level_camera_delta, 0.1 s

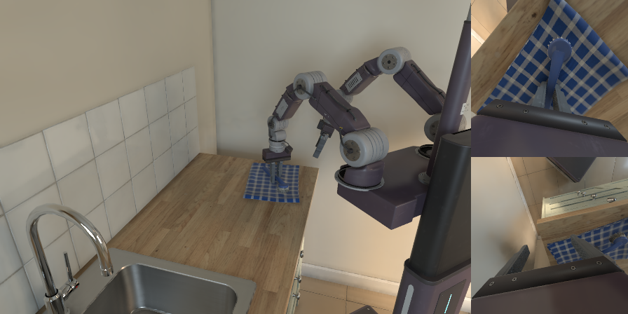R 365 636 1418, -28 95 10, -31 1 -95, 100. L 165 723 1303, 0 100 0, -96 0 -28, 17. Camera 744, -1 43 90, 100 1 0

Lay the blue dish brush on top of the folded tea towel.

R500500500 L500500500500500500483
